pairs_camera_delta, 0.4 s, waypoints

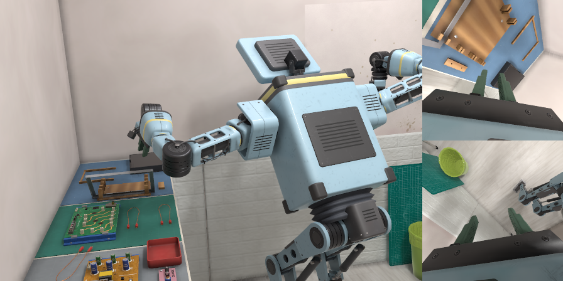R 761 -158 2051, 6 97 24, -33 24 -91, 67. L -280 43 1855, -25 72 65, -55 -66 51, 25. Base. Camera 1411, -6 -97 -24

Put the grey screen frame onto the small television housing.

R: position x=+0 y=+0 z=+0 | L: position x=-36 y=+25 z=-157 rotation rx=+7.2 ry=+21.7 rz=+9.1 grip=+4 | base forward=+0 left=+0 turn_left=+0.0
